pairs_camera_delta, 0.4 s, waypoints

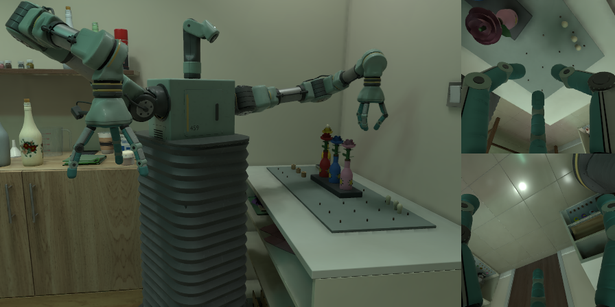R -257 29 760, -1 98 19, 79 -11 60, 142, tips 0 -82 147, 71 41 147, -71 41 147. L 523 -103 1327, -1 98 19, 99 4 -16, 37, tips 0 27 146, 23 -13 147, -23 -13 147. Base. Camera 451, 1 -98 -19

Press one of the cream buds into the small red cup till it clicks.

R: position x=-1 y=+1 z=-1 | L: position x=-1 y=+0 z=-1 grip=+1 thumb thumb_x=+0 thumb_y=+0 thumb_z=+0 index index_x=-1 index_y=+0 index_z=+0 middle middle_x=+0 middle_y=+0 middle_z=+0 | base forward=+4 left=-4 turn_left=-6.0
